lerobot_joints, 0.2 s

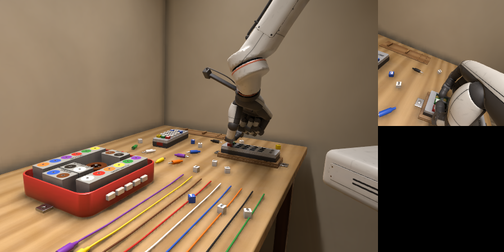R joints -42 21 128 -82 51 143, 517 213 46, 23 13 -97, 60 -80 4, 2, tips 25 49 154, 26 80 157, 9 64 89, -14 61 79, -31 60 72. Torso joints 493. Base. Camera -249 635 281, 92 -32 -21, -32 -95 3
{"j1.pos": -42.2, "j2.pos": 20.8, "j3.pos": 128.2, "j4.pos": -81.8, "j5.pos": 51.3, "j6.pos": 143.4, "grip.pos": 2, "thumb_x.pos": 24.5, "thumb_y.pos": 48.7, "thumb_z.pos": 154.4, "index_x.pos": 25.8, "index_y.pos": 80.4, "index_z.pos": 157.0, "middle_x.pos": 8.9, "middle_y.pos": 64.0, "middle_z.pos": 88.6, "ring_x.pos": -14.2, "ring_y.pos": 60.8, "ring_z.pos": 79.0, "little_x.pos": -31.3, "little_y.pos": 59.7, "little_z.pos": 71.8, "t1.pos": 492.9, "forward.pos": 0.0, "left.pos": 0.0, "turn_left.pos": 0.0}

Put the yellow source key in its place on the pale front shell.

{"j1.pos": -42.2, "j2.pos": 20.2, "j3.pos": 128.2, "j4.pos": -81.2, "j5.pos": 51.6, "j6.pos": 142.4, "grip.pos": 9, "thumb_x.pos": 24.5, "thumb_y.pos": 41.7, "thumb_z.pos": 154.4, "index_x.pos": 24.9, "index_y.pos": 89.9, "index_z.pos": 156.9, "middle_x.pos": 8.9, "middle_y.pos": 63.0, "middle_z.pos": 96.2, "ring_x.pos": -14.2, "ring_y.pos": 58.8, "ring_z.pos": 84.6, "little_x.pos": -30.9, "little_y.pos": 57.6, "little_z.pos": 76.4, "t1.pos": 492.9, "forward.pos": -0.2, "left.pos": 0.1, "turn_left.pos": 0.0}
